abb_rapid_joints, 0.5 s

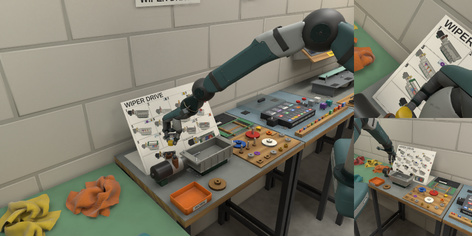R joints -85 51 77 15 14, 94 711 1002, -14 4 -99, 27 96 0, 8, tips 16 30 124, 15 61 126, 7 45 63. Torso joints 721. Base. Camera -648 315 1472, 82 40 -41, 43 -90 -4
MoveAbsJ [-85.4,50.6,76.7,15.0,14.1], vmax, fine, tool0;
g_MoveTo 7.7;
Set_thumb [15.9,29.9,124.2];
Set_index [15.4,60.6,125.5];
Set_middle [6.7,44.6,62.8];
Set_torso [720.9];
Set_base [0.0,0.0,0.0];

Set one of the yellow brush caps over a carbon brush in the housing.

MoveAbsJ [-86.3,54.3,74.3,13.2,14.1], vmax, fine, tool0;
g_MoveTo 0.0;
Set_thumb [15.9,36.9,122.2];
Set_index [16.4,53.8,123.6];
Set_middle [6.6,44.6,62.7];
Set_base [0.1,0.0,0.0];
